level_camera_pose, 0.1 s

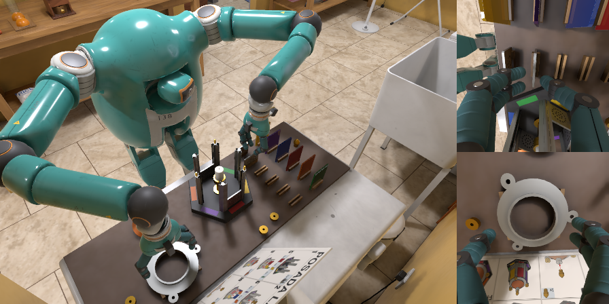R -143 690 287, 0 100 1, 76 -1 64, 104, tips 0 -61 145, 12 60 147, -12 60 147. L 80 688 647, -5 100 5, 64 7 -77, 19, tips 0 19 146, 12 -18 146, -12 -18 147. Base. Camera 777, 0 74 67, 100 0 0
R464672322500600501576499564104t500500500i500500500m500500500 L520672412495600505564507423019t500500500i500500500m500500500 B500500500

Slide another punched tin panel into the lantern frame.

R464673322500600501576499564104t500500501m500500501 L520674412495600505564507423019
